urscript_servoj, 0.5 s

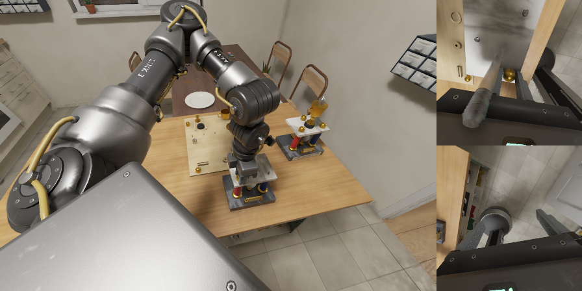R joints 127 40 -129 101 -72 25 145, 527 -352 265, 0 0 -100, 0 -100 0, 110. L joints 108 28 -111 136 -70 2 -22, 381 190 159, 0 0 -100, -61 -79 0, 27. Torso joints 763. Base. Head 41 48. Camera 110 52 637, 51 44 -74, 65 -76 0
servoj([2.2133, 0.6901, -2.2442, 1.7554, -1.2546, 0.4312, 2.5389]) # right
rq_move(0) # right
servoj([1.8789, 0.4822, -1.9382, 2.3720, -1.2214, 0.0390, -0.3830]) # left
rq_move(193) # left
set_torso([0.763])
set_base([0.000, 0.000, 0.0000])
set_head([0.7109, 0.8344])

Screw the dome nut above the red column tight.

servoj([1.8773, 0.4839, -1.9358, 2.3763, -1.2224, 0.0365, -0.1170]) # left
rq_move(192) # left
set_base([0.000, 0.000, 0.0004])
